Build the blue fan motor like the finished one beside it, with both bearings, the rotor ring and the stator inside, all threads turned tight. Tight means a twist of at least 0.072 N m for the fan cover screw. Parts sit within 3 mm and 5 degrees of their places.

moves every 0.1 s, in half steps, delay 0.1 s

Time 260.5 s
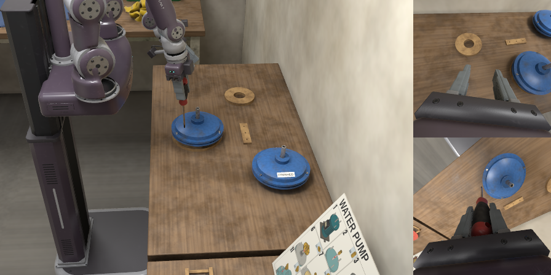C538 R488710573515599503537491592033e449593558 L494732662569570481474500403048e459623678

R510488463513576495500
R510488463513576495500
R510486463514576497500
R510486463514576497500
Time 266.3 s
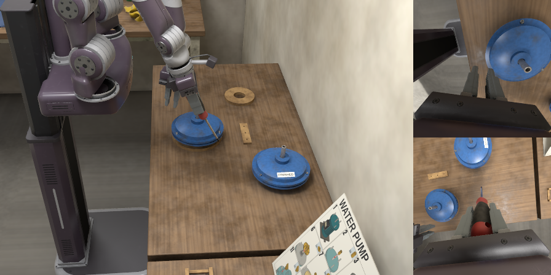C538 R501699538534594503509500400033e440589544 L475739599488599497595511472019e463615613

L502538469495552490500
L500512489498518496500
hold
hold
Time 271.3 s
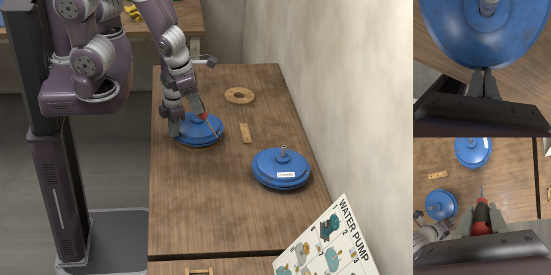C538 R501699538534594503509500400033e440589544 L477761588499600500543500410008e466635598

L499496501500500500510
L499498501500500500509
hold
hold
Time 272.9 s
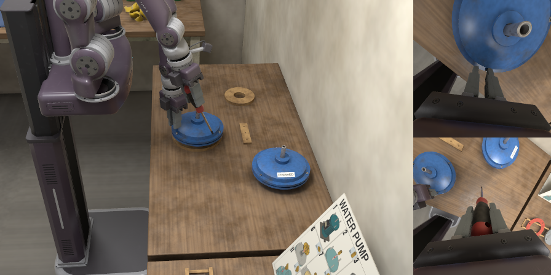C538 R498698545529596502571480432033e439588546 L479754592504600498572496431017e463629604

R486492541473394505500 L508488538488420492500
R486494541475394506500 L508488538488420492500
R487494540476396505500 L507488539487420493500
R487494540478394506500 L505488538486422495500
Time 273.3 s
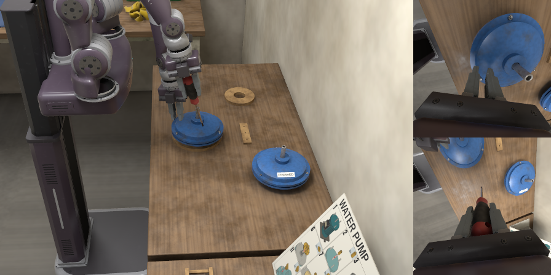C538 R495696554523597502597476508033e437587548 L481752600513599495598486484017e453629617

R488496541478392506500 L507488537483422495500
R488498541480394506500 L510490537481422493500e484492537
R487498540482394508500e497508503 L508490538481422493500e565462484
R487498540485392508500e510498512 L507488537479422496500e496488518
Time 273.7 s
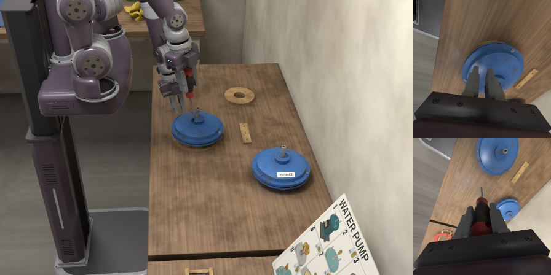C538 R493696563518598501562487578033e438587550 L482750608521597493590484541017e446629625

R487500537486392506500 L511486538470408494500
R488506536487392507500e520500516 L510488545462390494500e474490545
R487508537487392507500e526496519 L506478552457384496500e484484543
R490512537489390506500 L509474552456386494500e494472524
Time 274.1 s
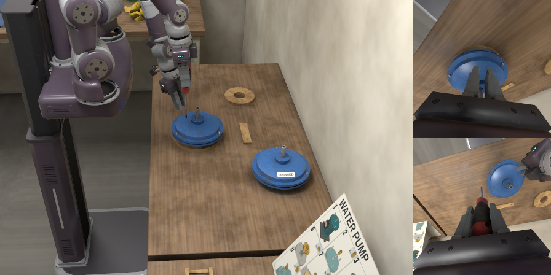C538 R490696571512599502487500599033e439588552 L484749614527596493566487574017e444629629

R490516534492392506500 L508484549455392493500e504486525
R488516530493390507500e520512519 L508488544450398494500
R489518529493390507500e516516518 L507488537453410494500e512498534
R491520527496390507500 L502486532446400490500
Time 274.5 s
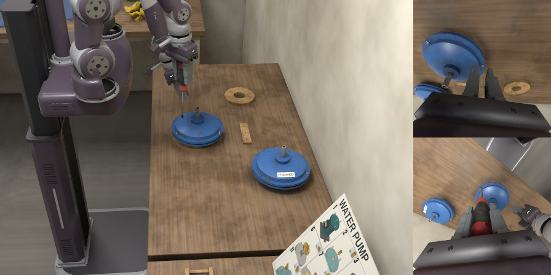C538 R488699578506600501419504559033e446588557 L486745624533594494511503599017e443626634

R489524526499390507500 L500486538446416485500
R489528526499390507500e525518523 L500488544443432479500e510494548
R491526524500398506500 L497488541443440470500
R493514516502436504500 L489492529455464463500e505498541
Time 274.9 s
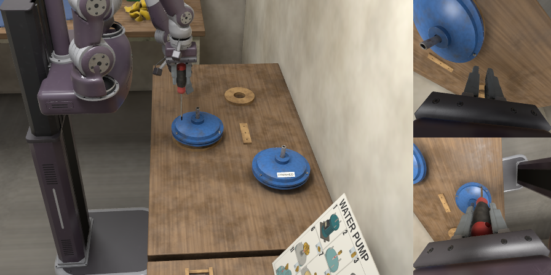C538 R486705584500600500402500482033e451591562 L489742631531595499444519580017e444624636

R497504506501474501500 Le502502532
hold
hold
hold
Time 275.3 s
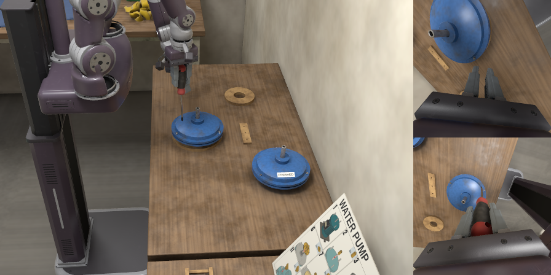C538 R485707586498600500411498455033e453593564 L486743629530593480433535565017e445624640

hold
hold
hold
hold
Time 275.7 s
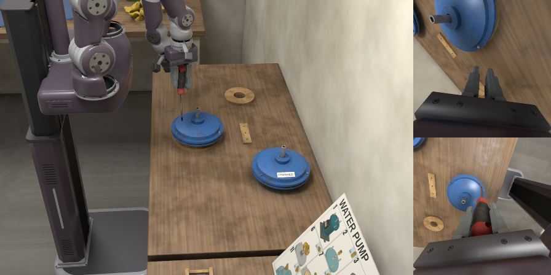C538 R485707586498600500411498455033e453593564 L488741635547587487437544565017e445624642

hold
L497498497
L497498497
hold
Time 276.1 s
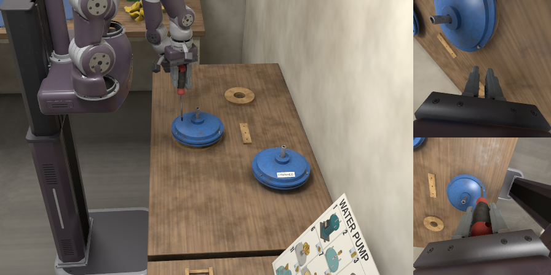C538 R485707586498600500411498455033e453593564 L488741634547587487437543565017e445623641

L499498499
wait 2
R495512509500456503500 L503494514483472500500
R492524520503410506500 L505490530466444501500
R491530524506392508500 L507488537458432501500
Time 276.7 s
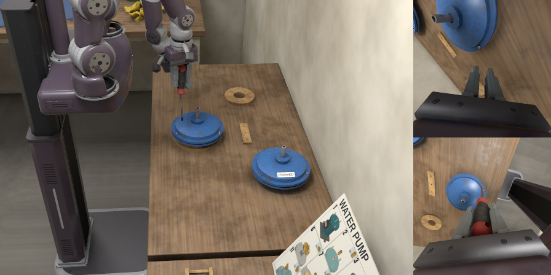C538 R485708587497600500417498444033e453594565 L488741635548587487433546558017e446623642

R491528524506390508500 L510488537456432500500
R493522519509388508500 L510486537456434500500
R493518513512394508500 L507486537455436501500
R493524510509430505500 L507486537452436501500
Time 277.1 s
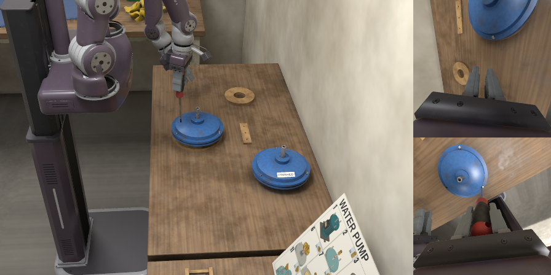C538 R483714592491600499483497401033e458598571 L490738643555582485417556503017e449622649

R493530513 L507488537451436503500
R495520509 L508488538448436503500
L508488535448438503500
R499498499500500500500 L505486532451444503500
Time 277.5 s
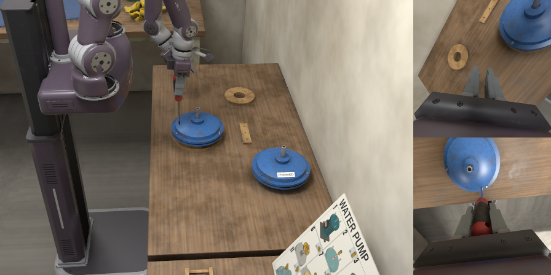C538 R482720594489599499514501401033e461602574 L492736651561577483429545446017e452622659

L505488530456450503500
L504490525462458502500
L505490521466464504500
L503490520468466502500
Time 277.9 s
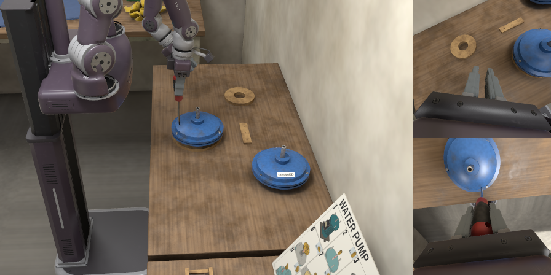C538 R482720594489599499514501401033e462602574 L493734658566573482455520413017e453623667

L503492517470470502500
L500496511482482502500
L500496503494494500500
hold
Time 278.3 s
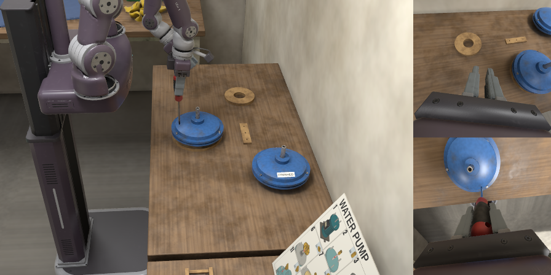C538 R483720594489599499514501401033e462602574 L494732662569570481474500403017e454623672

L497498497
hold
hold
hold
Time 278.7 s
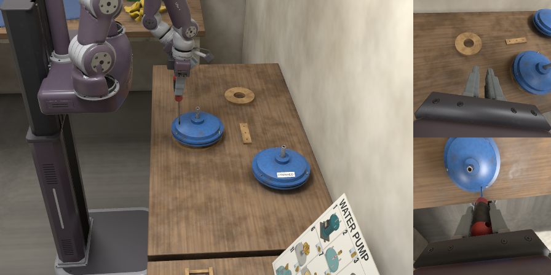C538 R483720594489599499514501401033e462602574 L494732662569570482474500403017e453623672

R492506485
R487512473
R488516472
R489516476
R492516485
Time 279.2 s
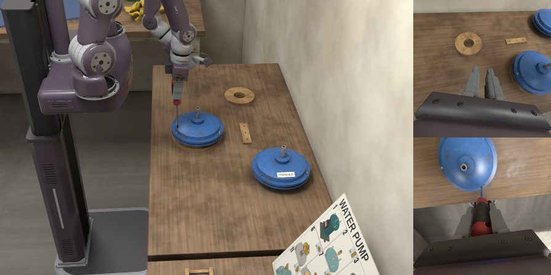C538 R481722590489599499514501401033e462603573 L494732662569570482474500403017e453623672

R497514494
R499508499
hold
hold
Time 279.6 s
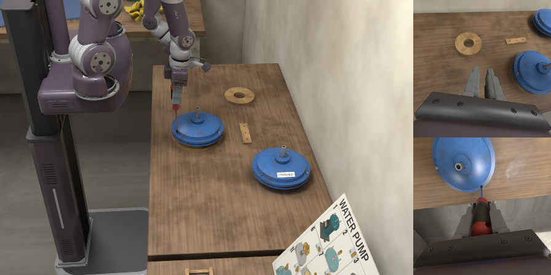C538 R480725589489599499514501401033e464604573 L494732662569570482474500403017e453623672

R497502497
R497504497
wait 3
Re488512492 Le514500511
hold
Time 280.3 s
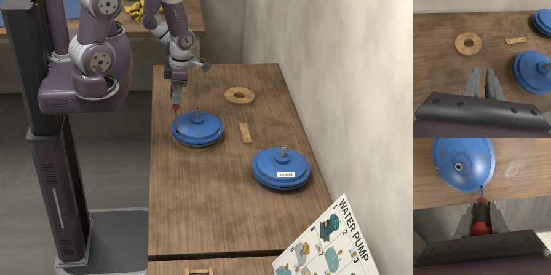C538 R480725589489599499514501401033e464604573 L494732662569570482474500403017e453623672

hold
L500496497
hold
R499504499
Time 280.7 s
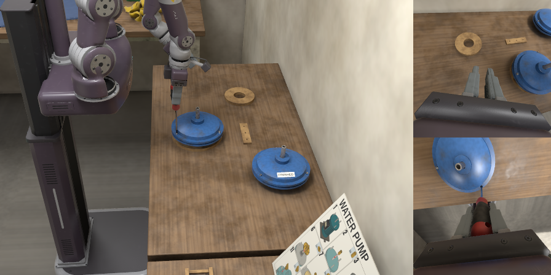C538 R480725589489599499514501401033e462605572 L494732662569570482474500403017e455623674

hold
R499504499500506500500
R499504499500544500500
R497504500500588500500
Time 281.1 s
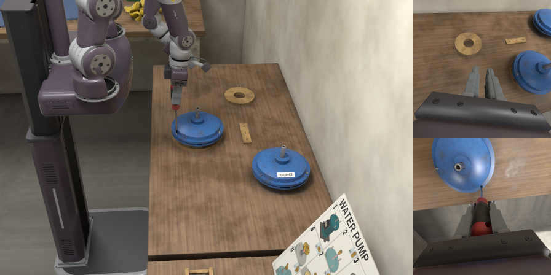C538 R480725589489599499512500401033e462605572 L494732662569570482474500403017e455623674

R499504501500608500500
R499504501499612499500
R500504503497612500500
R500504503499614501500
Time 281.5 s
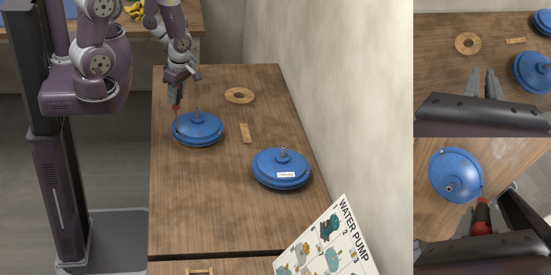C538 R480725589493599507437501423033e462604570 L494732661569570482474500403017e455623674

R501504501500614500500
R501504499500614500500
R503504500500612500500
R503504500499612501500
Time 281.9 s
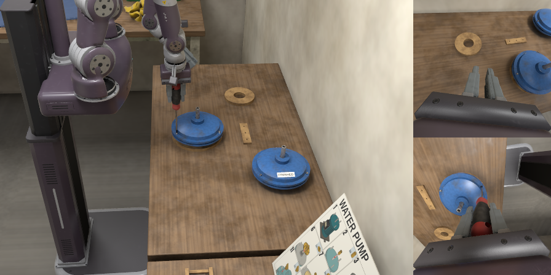C538 R481725590501599511400501494033e461603570 L494732661569570482474500403017e455623674

R501504499499614501500
R503504497501612501500
R501504496501604501500e518498525
R501502496501592501500e454522479
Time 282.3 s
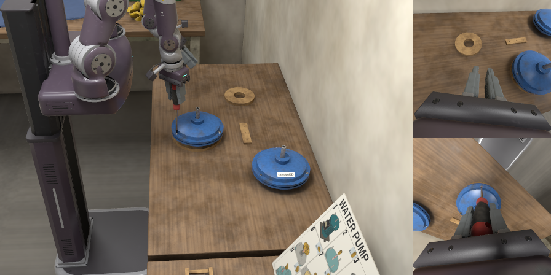C538 R482725590508599508421502561033e463601575 L494732662569570482474500403017e455623674

R500502497500592500500e509500522
R500502494499612501500e430534461
R506504500500618503500
R488500492500634506500
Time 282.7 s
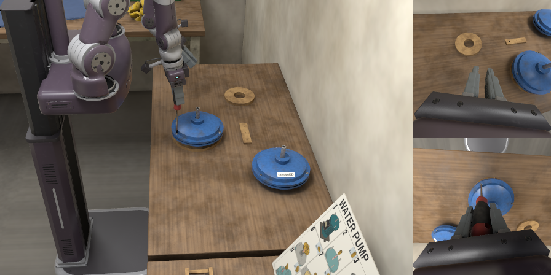C538 R485726590515599502474502597033e464601578 L494733662569570482474500403017e455623674

R471500492503658511500e450526477
R465500502507664510500e469518495
R478500506507634504500e474526484
R493502502503612500500e485522483
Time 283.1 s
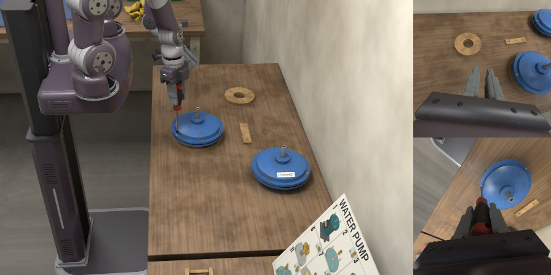C538 R482726588508599491566502575033e455606573 L494732661569570482474500403017e456623674

R493500499504610498500e498512490
R494500497504612498500e511506497
R497500500504614501500e510508493
R500500500504614504500
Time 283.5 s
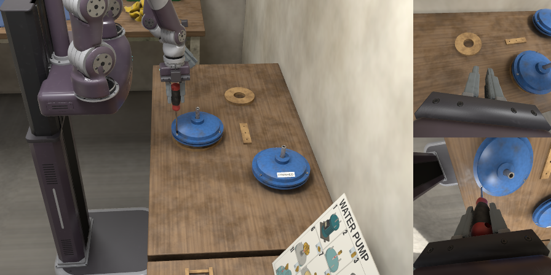C538 R481726588503599488599499514033e454608573 L494732661569570482474500403017e455623674

R501500501506594505500e566474529 Le497502497
R497516497504566507500e508520486
Re475536463
R496504496e466532457
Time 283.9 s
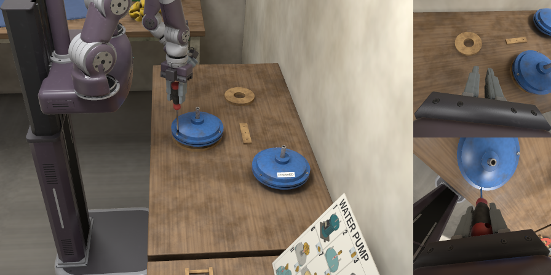C538 R481725588498599489589496454033e464603580 L494733662569570482474500403017e455623674

R496504496505504510500e463532457
Re463532457
Re463532457
R497504497503504511500e463532457
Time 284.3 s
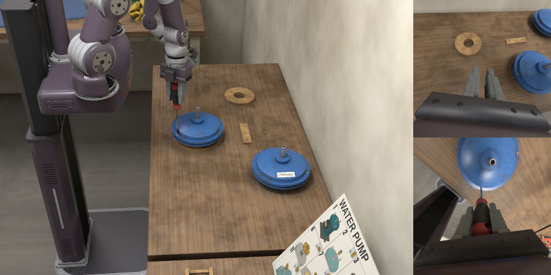C538 R481725588499599490589496454033e464603580 L494732662569570482474500403017e455623674

Re520500514
hold
R499500499503498508500e514502497 Le497502497
R501494499503490506500e456516456
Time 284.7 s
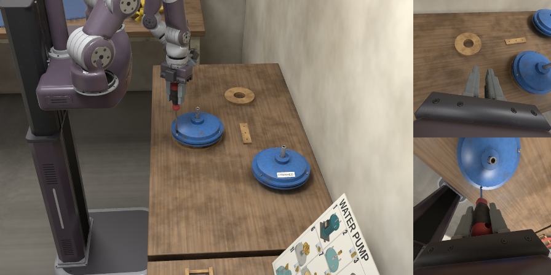C538 R481726588496599490588498453033e469601583 L494732661569570481474500403017e457623675

R499490499504474504500e414534427 Le493500493
R498490496504448504500e478500488
R501492499503420508500e439532448 Le503500503
R509500503502394507500e477510484
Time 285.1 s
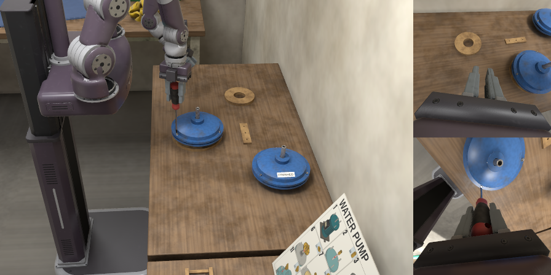C538 R480724587499599489597499477033e463603579 L494731661569570482474500403017e455623674

R503500500502372507500e416544434 Le497504497
R501494499501374501500e458508471
R493500496500378503500e462516470 Le496502496
R499498501500378503500
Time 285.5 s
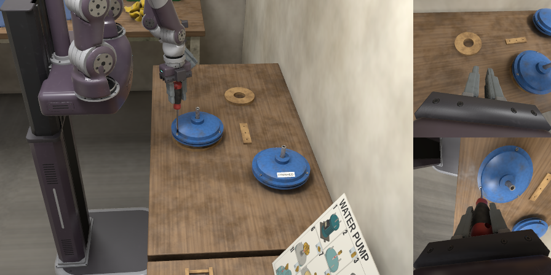C538 R482724588506599491581500559033e455606573 L494732661569570482474500403017e456623674

R500502500500380503500
R501496501501380501500
R499500501501380501500
R497500503500380500500e520484505
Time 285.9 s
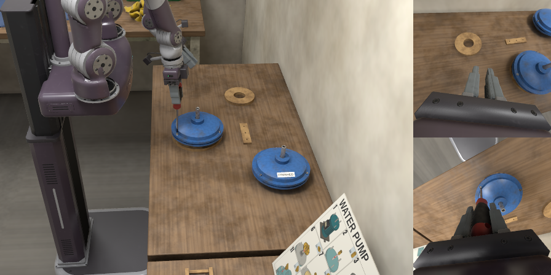C538 R482725589510599499505500600033e453606570 L494732662569570482474500403017e455623674

R496498502500384500500e520490502
R496498502500392500500
R496500502500398503500e504504484 Le493502493
R496504499502388504500e468526458
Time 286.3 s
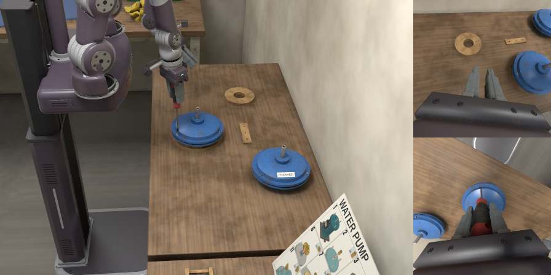C538 R482725590510599506433502574033e459601574 L494732661569570482474500403017e457623675

R494496500502380507500
R492496503503358514500
R484504502499328516500
R480506495495310514500
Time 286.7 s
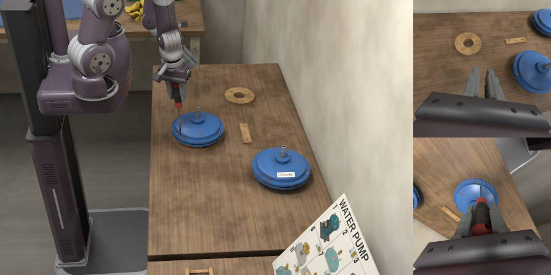C538 R483724591509599510404506527033e463600574 L494732661569570482474500403017e456623674

R481506488495308511500
R491500483496328504500
R495498487500368500500
R496502496501426499500
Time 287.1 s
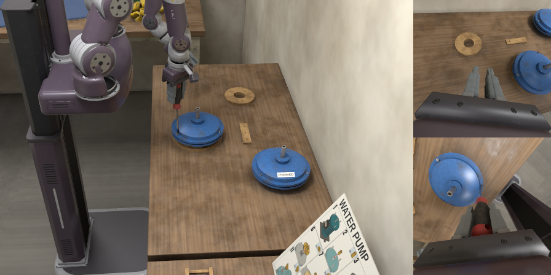C538 R481725589492599507441500419033e467601574 L494732662569570482474500403017e456623674

R497504500500478500500
R499504501499540499500
R501502501499590499500
R501502499500614500500
